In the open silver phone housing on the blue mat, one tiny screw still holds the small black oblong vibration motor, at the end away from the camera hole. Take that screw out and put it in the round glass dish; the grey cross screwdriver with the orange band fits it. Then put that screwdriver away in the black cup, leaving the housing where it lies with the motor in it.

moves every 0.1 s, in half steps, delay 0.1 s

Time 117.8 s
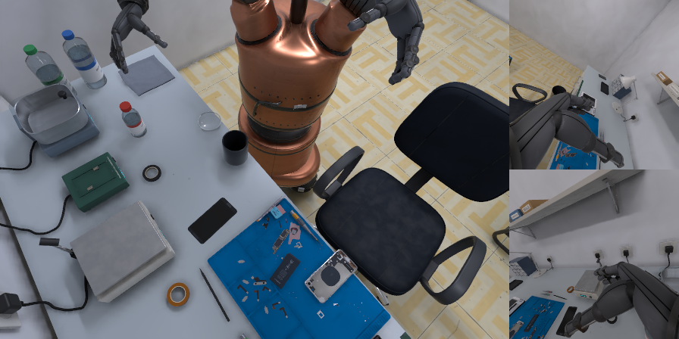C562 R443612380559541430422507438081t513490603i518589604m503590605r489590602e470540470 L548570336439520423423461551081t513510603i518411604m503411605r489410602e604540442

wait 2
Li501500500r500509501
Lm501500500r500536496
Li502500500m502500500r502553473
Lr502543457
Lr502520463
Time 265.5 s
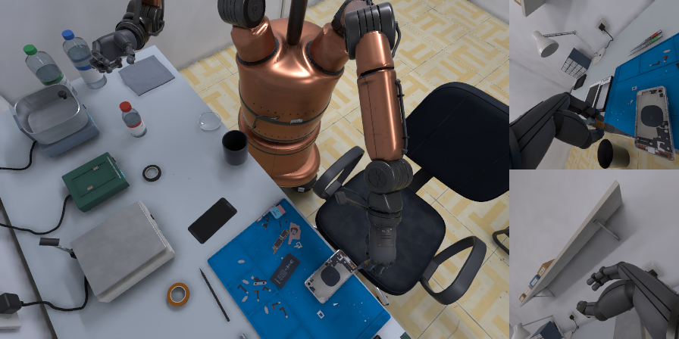C562 R438601362549484414413487453030t513518605i520560605m505560605r491534555e464563462 L571668281506598481500519598005t507470602i518453605m505451606r492474562e563598384

L496502499500470500500
L498502500500472500500
L498502500500482500500
hold
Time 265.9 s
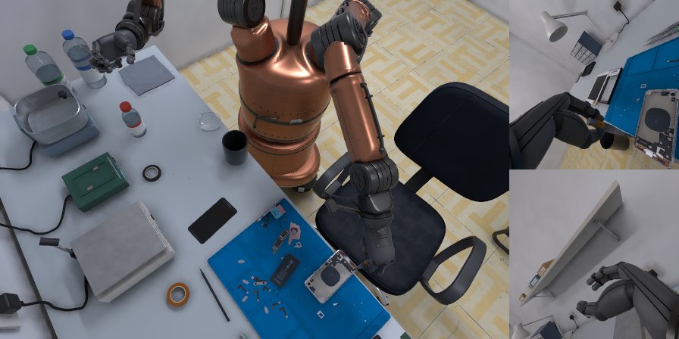C562 R437601362549484414413487453030t513518605i520560605m505560605r491534555e464563462 L571668280510598482480519596005t507470602i518453605m505451606r492474562e549605385

hold
hold
L498502500500488500500
L498502500500474500500
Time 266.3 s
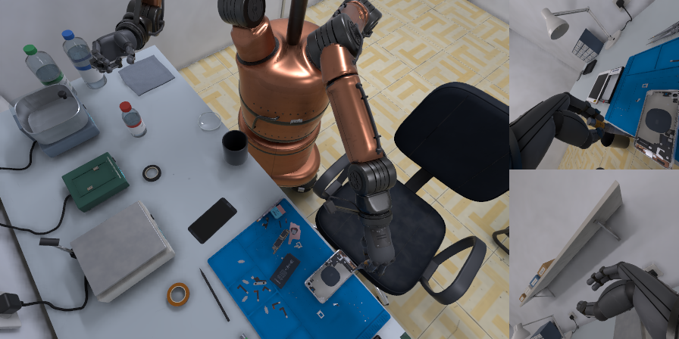C562 R438601362549484414413487453030t513518605i520560605m505560605r491534555e464563462 L571668280510598483478519596005t507470602i518453605m505451606r492474562e548607385

L496502499502468500500
L498502498502466500500
L500502498500464500500
L500502498500466498500
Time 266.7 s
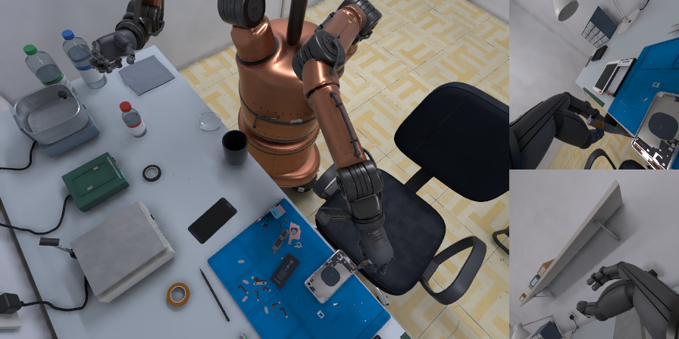C562 R438601362549484414413487453030t513518605i520560605m505560605r491534555e464563462 L571668280514598486456519588005t507470602i518453605m505451606r492474562e541617385

L500502500500478500500
hold
L500502500500498500500
L500502500
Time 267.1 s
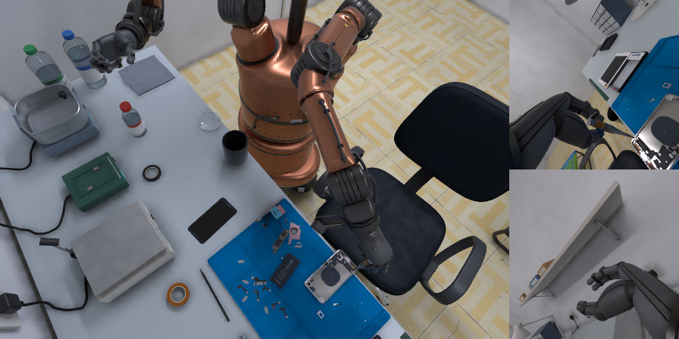C562 R438601362549484414413487453030t513518605i520560605m505560605r491534555e464563462 L571668280516598488445519581005t507470602i518453605m505451606r492474562e541623384

hold
L502502500500496500500
L502502498500480500500
L502502500500460502500
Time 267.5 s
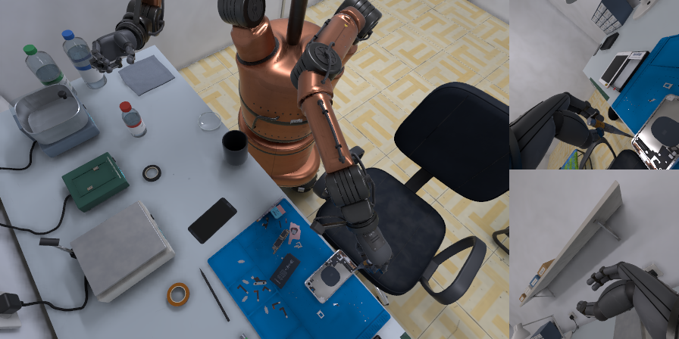C562 R438601362549484414413487453030t513518605i520560605m505560605r491534555e464563462 L571668280517598488442519579005t507470602i518453605m505451606r492474562e541624383

L501504506493450503500
L502504511489452502500
L500502508492470500500
hold
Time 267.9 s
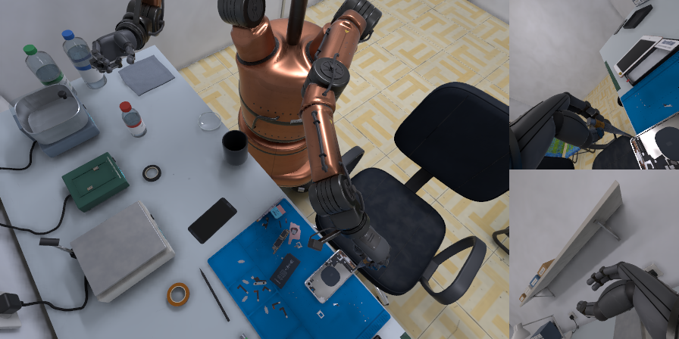C562 R438601362549484414413487453030t513518605i520560605m505560605r491534555e464563462 L571668281519597489420522555005t507470602i518453605m505451606r492474562e548631379

hold
hold
L500500500
L500496500
L500492500
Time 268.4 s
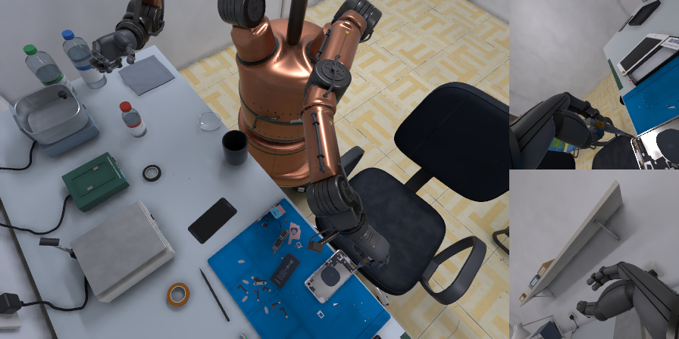C562 R438601362549484414413487453030t513518605i520560605m505560605r491534555e464563462 L571668282520597489419523553005t507470602i518453605m505451606r492474562e549631378

L500490500
L500490500
hold
hold
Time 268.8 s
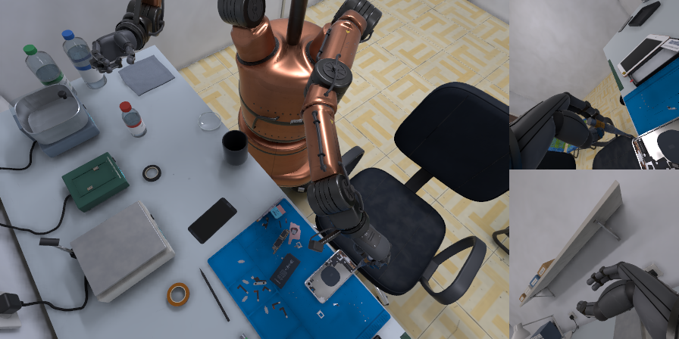C562 R438601362549484414413487453030t513518605i520560605m505560605r491534555e464563462 L571667282520597489419522554006t507470602i518453605m505451606r492474562e549631378

L500498500
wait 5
L500496500
hold
hold
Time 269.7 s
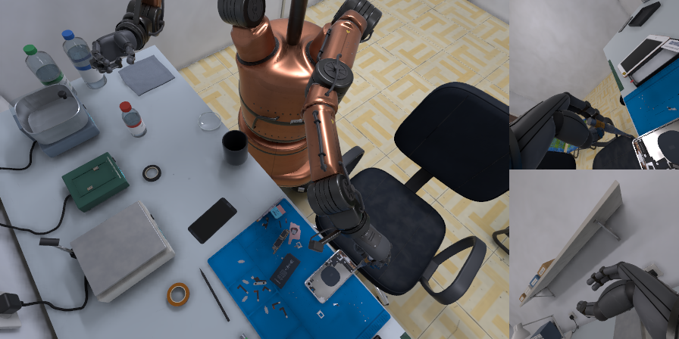C562 R438601362549484414413487453030t513518605i520560605m505560605r491534555e464563462 L571666281520597489419522554006t507470602i518453605m505451606r492474562e549630378

hold
L502500502498500502500
L502500502498506502500
L499498496506536499500e458486523
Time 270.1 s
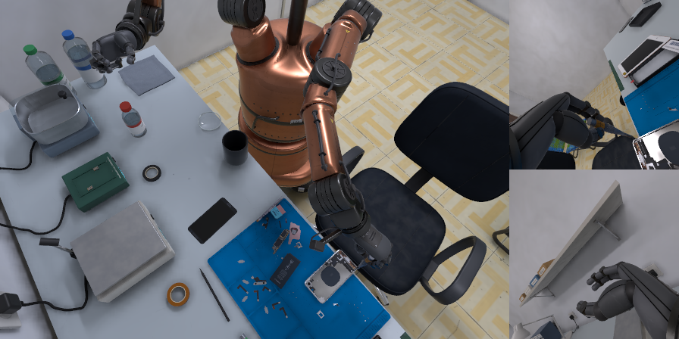C562 R438601362549485414413487453030t513518605i520560605m505560605r491534555e464563462 L571666282519597488419522554006t507470602i518453605m505451606r492474562e548630379

L498498489515568497500
L500498492511580496500
L500500498504580499500
L502502502500576498500
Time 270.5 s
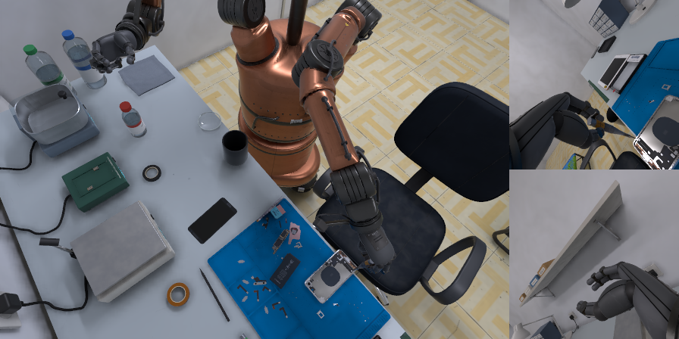C562 R438601362549484414413487453030t513518605i520560605m505560605r491534555e464563463 L571667280514598487453518587006t507470602i518453605m505451606r492474562e541622384

L503502505498572498500
L503502505500572498500
L502500502500572500500
L502496498500574500500e639476482
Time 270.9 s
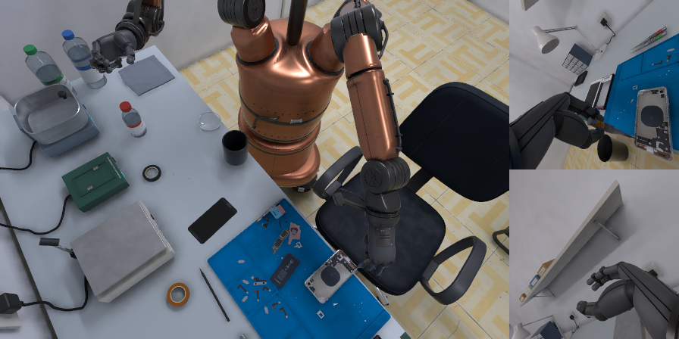C562 R438601362549484414413487453030t513518605i520560605m505560605r491534555e464563462 L571668281506598482505517598006t507470602i518453605m505451606r492474562e558600385

L502494498500578500500
L504498499500586502500
L508500502496592501500
L510504510488592499500
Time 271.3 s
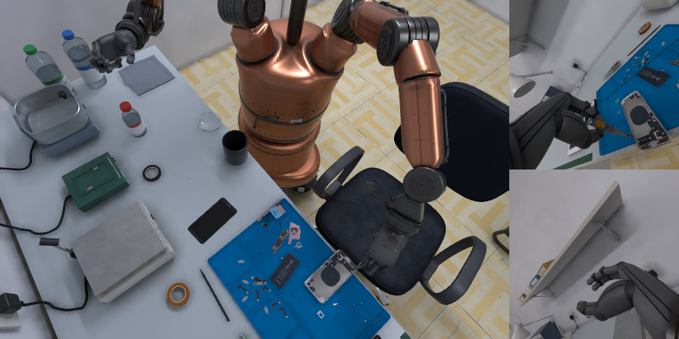C562 R437601362549484414413487453030t513518605i520560605m505560605r491534555e464564463 L570667281495598481559518578006t507470602i518453605m505451606r492474562e583601380

L509506514486576499500
L508508512494540501500
L503508505500512500500
hold
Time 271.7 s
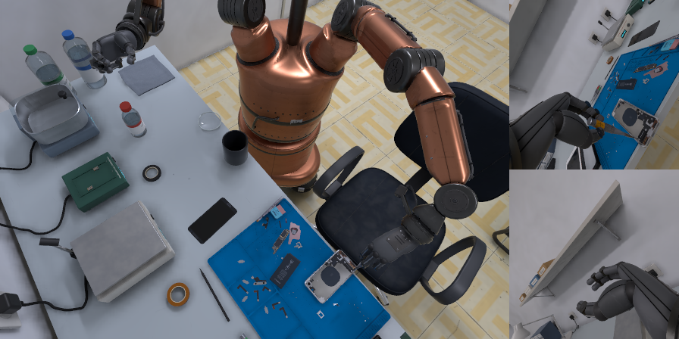C562 R438601362549485414413487453030t513518605i520560605m505560605r491534555e464564463 L571668282486597478587522545006t507470602i518453605m505451606r492474562e593615375

L500504502
L502504502
L502504500
L500502500
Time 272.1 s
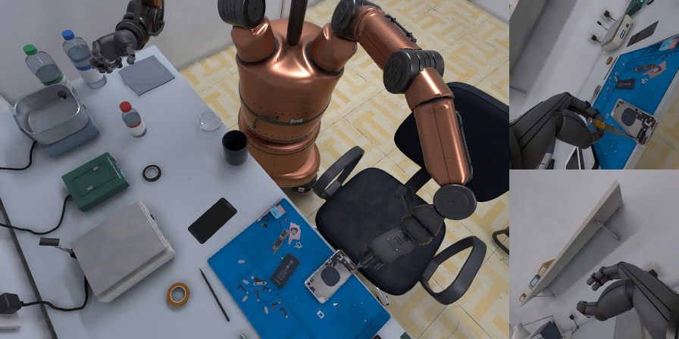C562 R438601362549484414413487453030t513518605i520560605m505560605r491534555e464564463 L572668282486597478587522545006t507470602i518453605m505451606r492474562e593616375

hold
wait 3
L500498500
L500494500
hold
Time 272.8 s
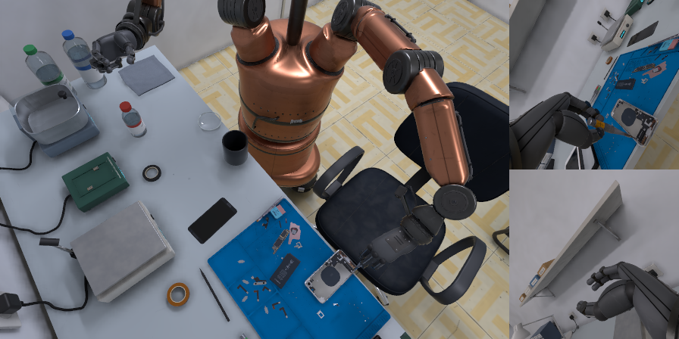C562 R438601362549484414413487453030t513518605i520560605m505560605r491534555e464564463 L571668282486597478587522545006t507470602i518453605m505451606r492474562e593616375

L500498500
hold
hold
L500502500
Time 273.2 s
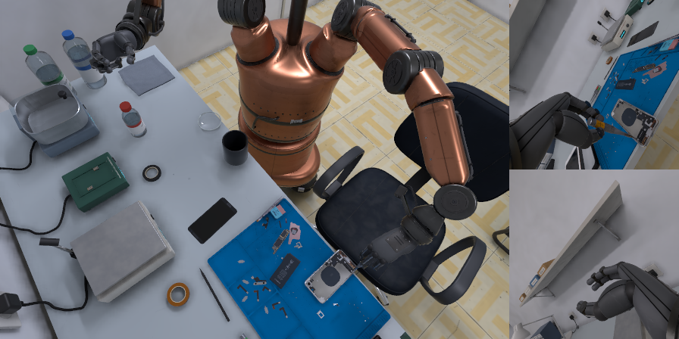C562 R438601362549484414413487453030t513518605i520560605m505560605r491534555e464564463 L571668282486597478587522545006t507470602i518453605m505451606r492474562e593616375

L500504502
hold
hold
hold
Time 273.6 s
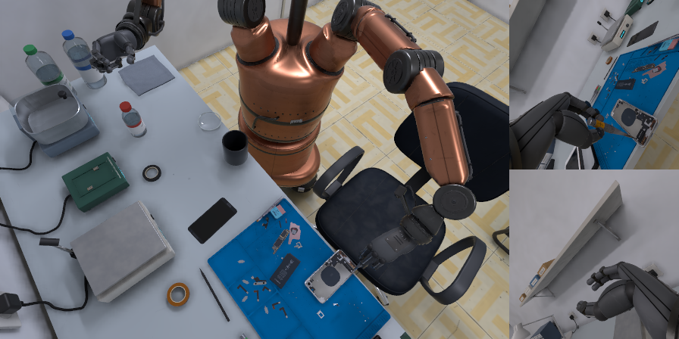C562 R438601362549484414413487453030t513518605i520560605m505560605r491534555e464563463 L571668282486597478587522545006t507470602i518453605m505451606r492474562e593616375

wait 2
L502498500
L502494500
hold
L500498500
hold
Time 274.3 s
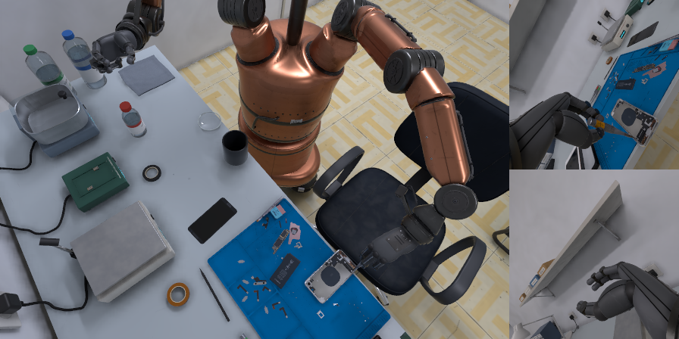C562 R438601362549484414413487453030t513518605i520560605m505560605r491534555e464564463 L572668283486597478587522545006t507470602i518453605m505451606r492474562e593616375

hold
L500502500
L500504500
hold
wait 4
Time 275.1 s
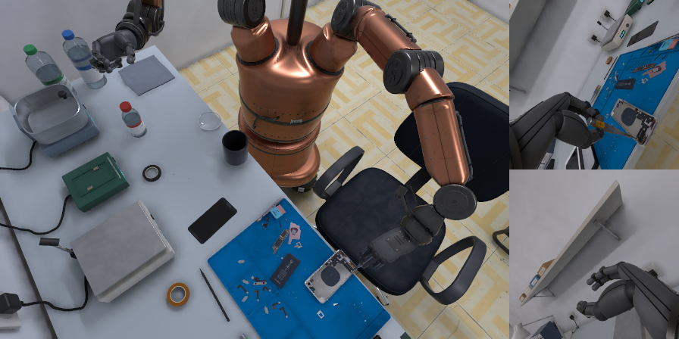C562 R438601362549484414413487453030t513518605i520560605m505560605r491534555e464564463 L572668282486597478587522545006t507470602i518453605m505451606r492474562e593616375

L500498500
L500494500
hold
L500498500
hold
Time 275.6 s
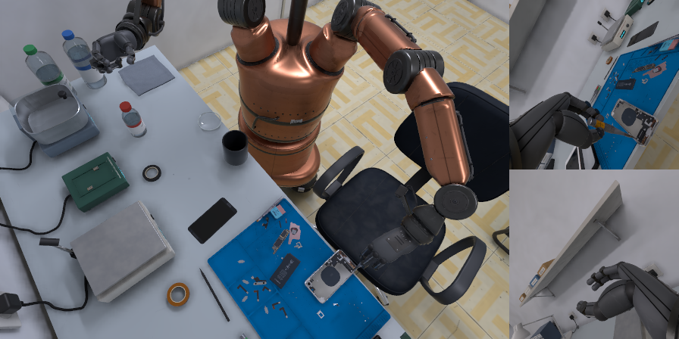C562 R438601362549484414413487453030t513518605i520560605m505560605r491534555e464564463 L572668282486597478587522545006t507470602i518453605m505451606r492474562e593616375

L500500500
L500502500
L500504500
hold
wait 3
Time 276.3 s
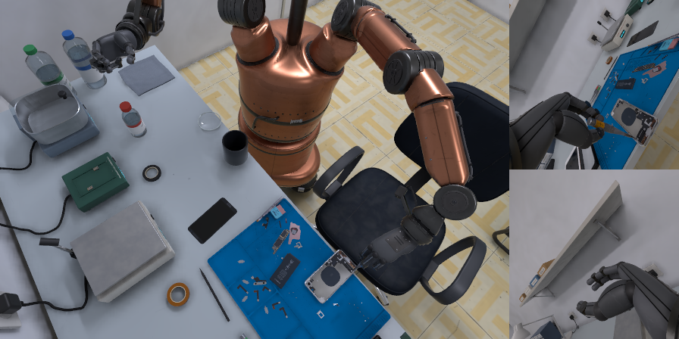C562 R438601362549484414413487453030t513518605i520560605m505560605r491534555e464563463 L572668282486597478587522545006t507470602i518453605m505451606r492474562e593617375

hold
L497502493506480499500
L497502487512462501500
L496500491512456501500e469458509
L499502496506456499500
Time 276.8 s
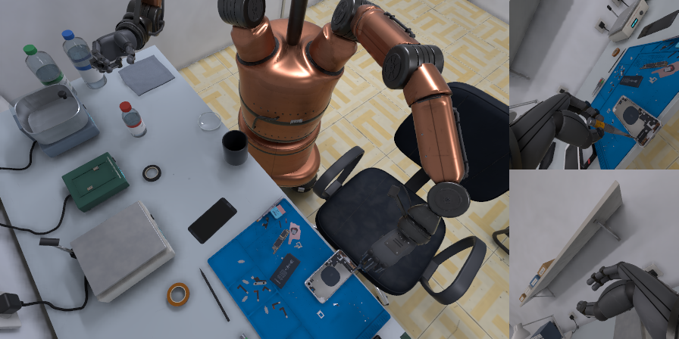C562 R438601362549484414413487453030t513518605i520560605m505560605r491534555e464563463 L571668281489598481577520560005t507470602i518453605m505451606r492474562e592613376

L500502498502456500500
L498502500500460500500
L498502500500462498500
L498502500500464500500
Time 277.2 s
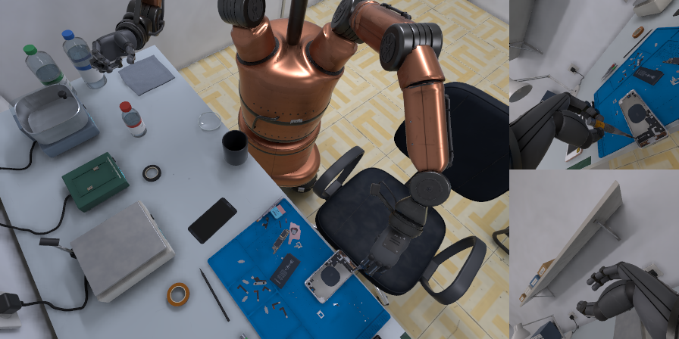C562 R438601362549484414413487453030t513518605i520560605m505560605r491534555e464563462 L571668280495598481555519581005t507470602i518453605m505451606r492474562e586603379

L500500502500468500500
L498502502500468500500
L498502500500470498500
L498502500500472498500
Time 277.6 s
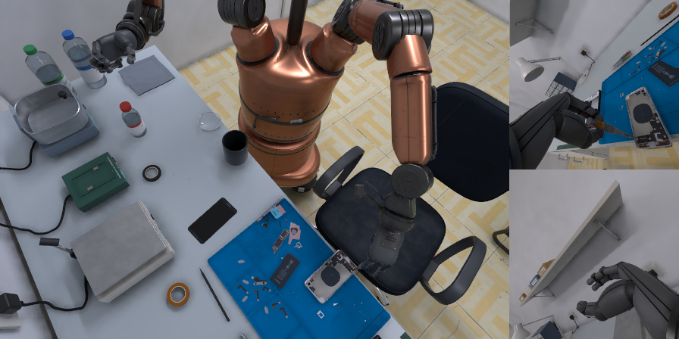C562 R438601362549484414413487453030t513518605i520560605m505560605r491534555e464563462 L571668281500598480533519592005t507470602i518453605m505451606r492474562e579598382

L498502500500472500500
L498502500500472500500
L498502500500472500500
L498502502500474500500
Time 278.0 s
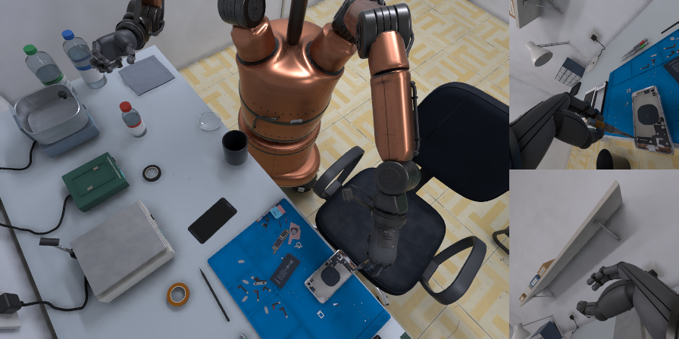C562 R438601362549484414413487453030t513518605i520560605m505560605r491534555e464563462 L571668280504598481513519597005t507470602i518453605m505451606r492474562e570597383

L498502500500474500500
L498502500500474500500
L496502499500474498500
L498502500502472498500
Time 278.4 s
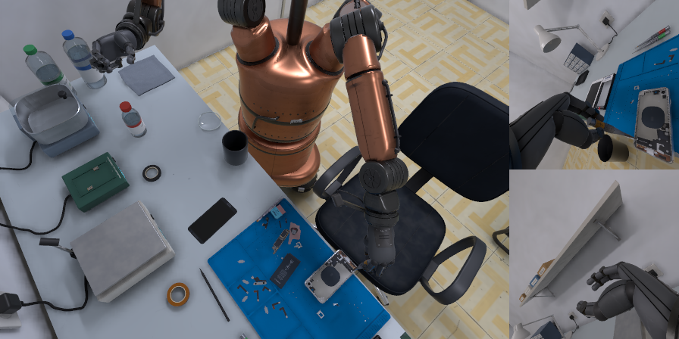C562 R438601362549484414413487453030t513518605i520560605m505560605r491534555e464563462 L571668280508598482494519598005t507470602i518453605m505451606r492474562e557601384

L498502500502472500500
L498502500500472500500
L496502499500472500500
L496502499500470500500
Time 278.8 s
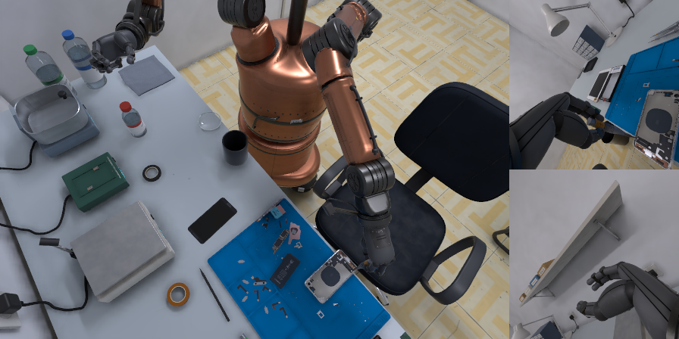C562 R438601362549484414413487453030t513518605i520560605m505560605r491534555e464563462 L571668280511598484474518595005t507470602i518453605m505451606r492474562e546610385

L498502500500468500500
L498502500500468500500
L500502500500466498500
L500502500500462498500
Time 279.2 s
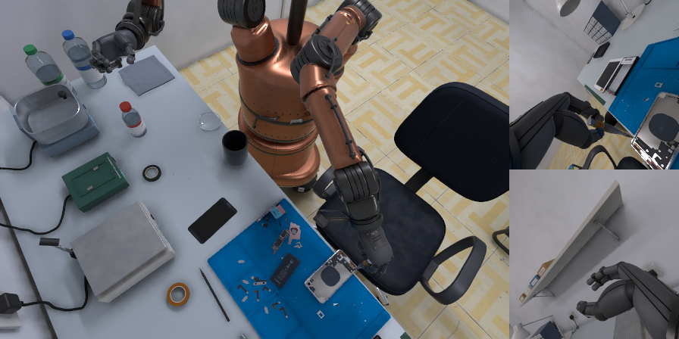C562 R438601362549484414413487453030t513518605i520560605m505560605r491534555e464563462 L571668280515598487452519586005t507470602i518453605m505451606r492474562e541620385

L500502500500460500500
L502502500498458502500
L503502507491456504500
L503504513485458503500
